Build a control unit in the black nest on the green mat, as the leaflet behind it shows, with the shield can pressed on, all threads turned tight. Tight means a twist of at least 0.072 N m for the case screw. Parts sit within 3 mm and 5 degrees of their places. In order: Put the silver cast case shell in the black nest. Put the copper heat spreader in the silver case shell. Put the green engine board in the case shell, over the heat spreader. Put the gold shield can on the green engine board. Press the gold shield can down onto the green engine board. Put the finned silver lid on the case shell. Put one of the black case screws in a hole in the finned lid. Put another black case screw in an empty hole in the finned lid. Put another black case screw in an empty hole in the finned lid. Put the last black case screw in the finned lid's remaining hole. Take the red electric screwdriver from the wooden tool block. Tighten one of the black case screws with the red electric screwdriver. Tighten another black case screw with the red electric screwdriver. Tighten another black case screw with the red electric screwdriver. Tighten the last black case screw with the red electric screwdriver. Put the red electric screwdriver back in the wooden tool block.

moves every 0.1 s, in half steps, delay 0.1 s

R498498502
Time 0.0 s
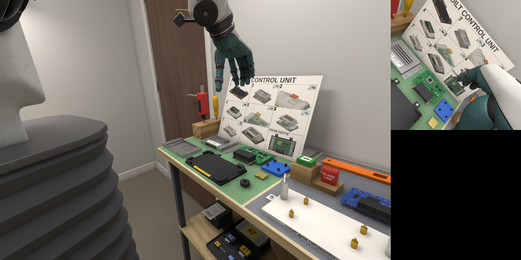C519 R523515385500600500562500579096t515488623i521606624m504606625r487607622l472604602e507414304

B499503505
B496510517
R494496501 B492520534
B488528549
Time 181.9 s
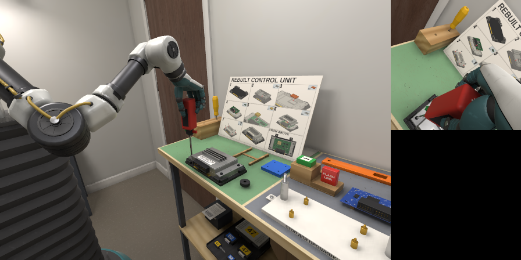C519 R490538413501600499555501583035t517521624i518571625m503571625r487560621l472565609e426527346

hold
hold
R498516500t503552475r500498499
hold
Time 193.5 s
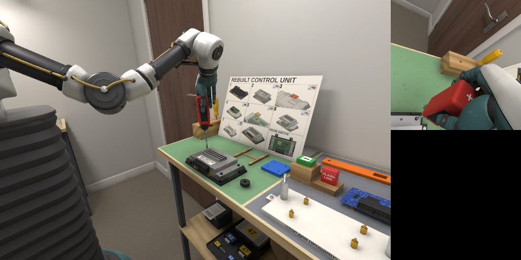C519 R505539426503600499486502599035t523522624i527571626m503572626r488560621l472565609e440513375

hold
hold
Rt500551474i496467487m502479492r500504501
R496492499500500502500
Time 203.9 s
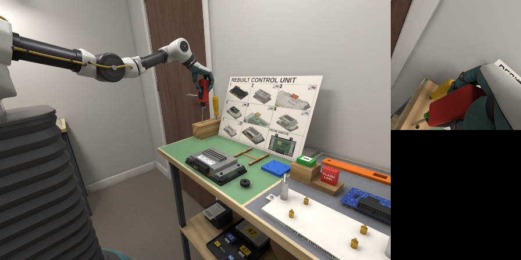C519 R507529487505600502584495554034t502523622i525568625m504576626r486563622l472565609e422495424

Ri495474489m500476491r501498499
Rt516550476i496472488
hold
Rt516549477i498470488r501497499
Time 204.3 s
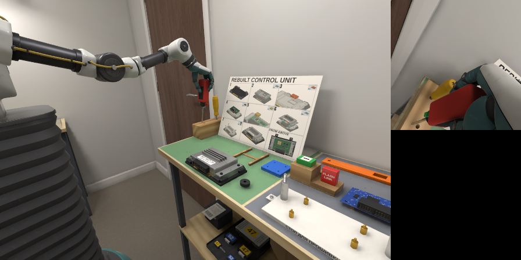C519 R507529487504600502584495554035t502523622i519570625m503575626r486563622l472565609e422495424

Ri501467487
Rt515550477i501466486m501477492r502499499
Rr501501500
R496502499t514550477i498469488r501499500
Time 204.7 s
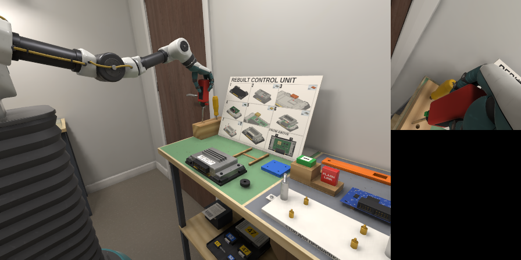C519 R507529487504600502584495554034t503523622i524568625m503575626r486562622l472565609e422495424

Rt514550476i496474489r501495498
Ri494477491r501496499
Ri493480492m500476491r501498499
Ri494477491
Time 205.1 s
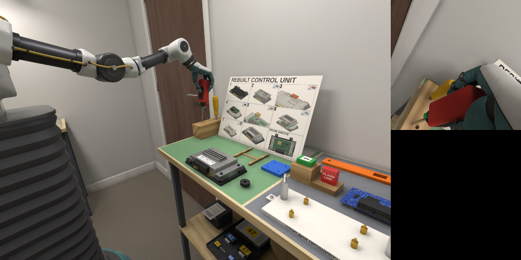C519 R507529487505600502584495554033t501523622i525567625m504575626r486562622l472565609e422495424

Ri496475490
Rt517550477i496474490r501496499
hold
hold
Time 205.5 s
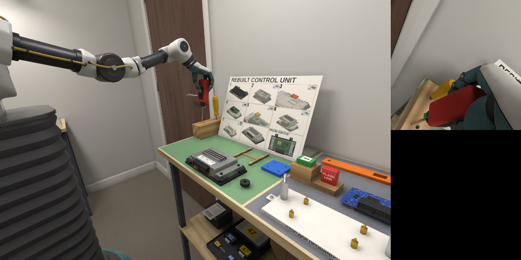C519 R507529487505600502584495554034t501523622i524567625m504575626r486563622l472565609e422495424

Ri497473489r501499499
hold
Ri496474490
Ri494478492r501494498
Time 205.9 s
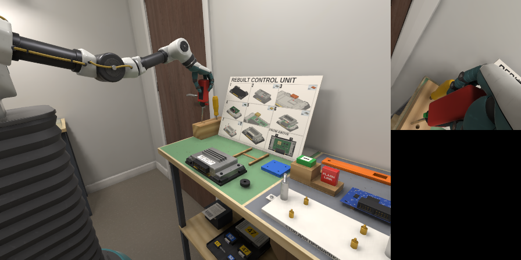C519 R507529487505600502584495554033t502523622i527566625m505575626r487563622l472565609e422495424

hold
hold
Ri495476490r501497499
hold
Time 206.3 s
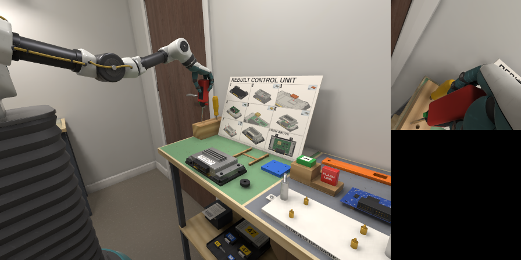C519 R507529487505600502584495554034t502522622i526567625m505575626r486562621l472565609e422495424

hold
hold
hold
hold
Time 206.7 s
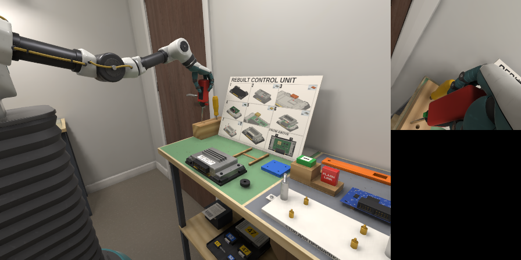C519 R507529487505600502584495554034t502522622i526567625m505575626r487562622l472565609e422495424

hold
hold
hold
hold
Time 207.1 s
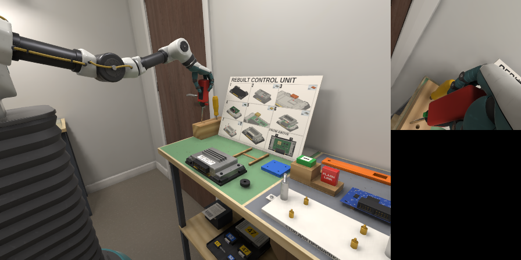C519 R507530487505600502584495554034t502522622i526567625m505575626r487562622l472565609e422495424

hold
hold
hold
hold
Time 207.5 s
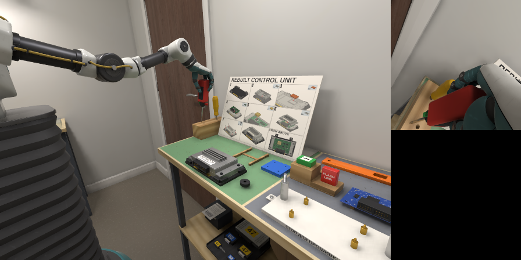C519 R507530487505600502584495554034t502522622i526567625m505575626r487562622l472565609e422495424

Rt517551476i494477491r500497499
hold
Ri495475490r500498499
Ri496473489r501500500
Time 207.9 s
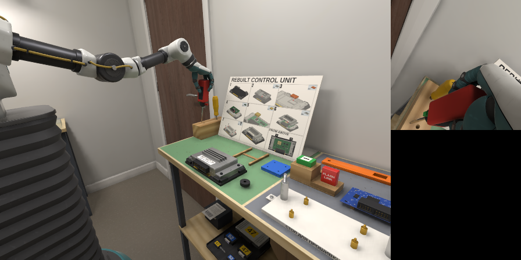C519 R507530487505600502584495554034t503523623i524568625m504575626r486562622l472565609e422495424

hold
hold
Rt515550476i498470488
hold
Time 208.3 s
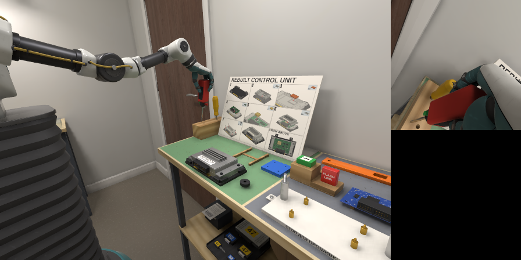C519 R507530487504600502584495554035t503523623i522569625m503575626r486563622l472565609e422495424

hold
hold
hold
hold
